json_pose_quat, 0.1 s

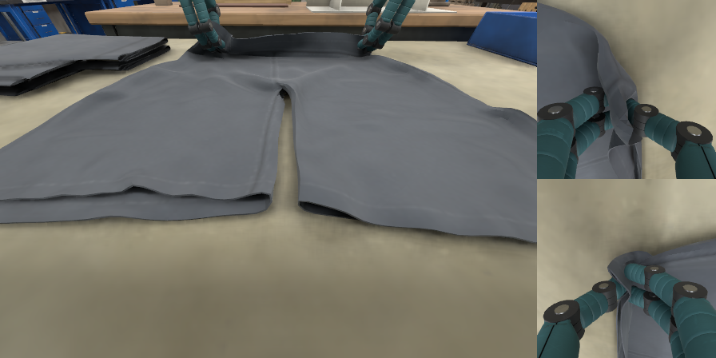R 664 -185 36, 20 23 -95, -97 -9 -22, 0, tips 0 -7 146, 12 6 148, -12 5 147. L 657 127 34, 19 -21 -96, 97 -11 21, 0, tips 0 2 141, 12 -8 145, -12 -8 145. Base. Head 2 45. Camera 177 3 114, 71 2 -71, 3 -100 0
{"right": {"position": [0.664, -0.185, 0.036], "rotation": [0.152, -0.738, 0.657, 0.002], "gripper": 0.000, "thumb": [0.000, -0.007, 0.146], "index": [0.012, 0.006, 0.148], "middle": [-0.012, 0.005, 0.147]}, "left": {"position": [0.657, 0.127, 0.034], "rotation": [0.143, 0.744, 0.653, 0.000], "gripper": 0.000, "thumb": [0.000, 0.002, 0.141], "index": [0.012, -0.008, 0.145], "middle": [-0.012, -0.008, 0.145]}, "base": [0.000, 0.000, 0.000], "head": [0.034, 0.785]}

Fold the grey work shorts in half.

{"right": {"position": [0.672, -0.185, 0.033], "rotation": [0.140, -0.740, 0.657, 0.021], "thumb": [0.000, 0.027, 0.124], "index": [0.012, -0.021, 0.132], "middle": [-0.012, -0.019, 0.132]}, "left": {"position": [0.662, 0.128, 0.030], "rotation": [0.131, 0.745, 0.653, -0.020], "thumb": [0.000, -0.018, 0.128], "index": [0.012, 0.011, 0.135], "middle": [-0.012, 0.012, 0.135]}}
